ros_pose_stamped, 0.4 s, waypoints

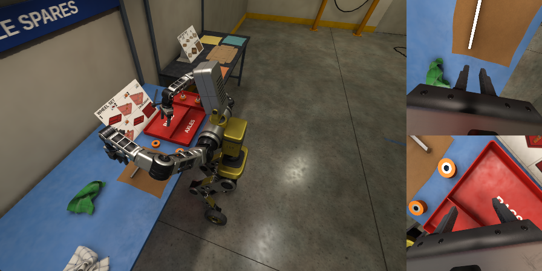R 422 -21 114, 14 20 -97, 81 -58 0, 80. L 419 405 203, 0 0 -100, -100 0 0, 25. Base. Camera -159 777 1005, 24 -63 -74, -94 -35 0
right_pose: {position: {x: 0.4225, y: -0.0206, z: 0.1141}, orientation: {x: -0.882, y: -0.454, z: -0.110, w: 0.056}}
right_gripper: {position: 0.0799}
left_pose: {position: {x: 0.4192, y: 0.4048, z: 0.2027}, orientation: {x: 0.708, y: -0.706, z: 0.000, w: 0.002}}
left_gripper: {position: 0.0245}
base: {forward: 0.0000, left: 0.0000, turn_left: 0.000}

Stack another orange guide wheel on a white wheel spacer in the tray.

right_pose: {position: {x: 0.4346, y: 0.0859, z: 0.0996}, orientation: {x: -0.828, y: -0.547, z: -0.104, w: 0.070}}
left_pose: {position: {x: 0.4192, y: 0.4047, z: 0.2025}, orientation: {x: 0.708, y: -0.706, z: 0.000, w: 0.002}}
